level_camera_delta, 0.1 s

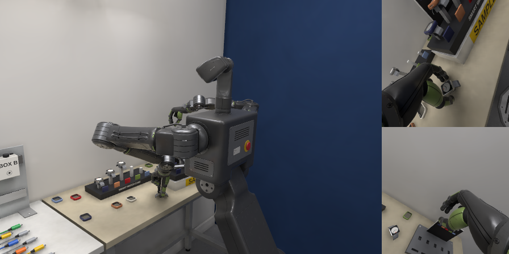R -92 370 1649, -30 93 22, -74 -37 56, 16, tips 15 31 125, 24 62 125, 6 62 125, -10 40 66, -22 39 59. L -121 628 1268, -10 99 -3, 26 0 -97, 47, tips 15 -16 125, 24 -78 126, 7 -78 125, -10 -40 66, -21 -39 59. Base. Camera 657, 1 23 97, 100 -3 0

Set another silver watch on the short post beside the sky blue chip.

R500501500500500500501t500500500i500500500m500500500r500500500l500500500 L500500500500500500498t500497500i500503500m500502500l499500500 B500500500
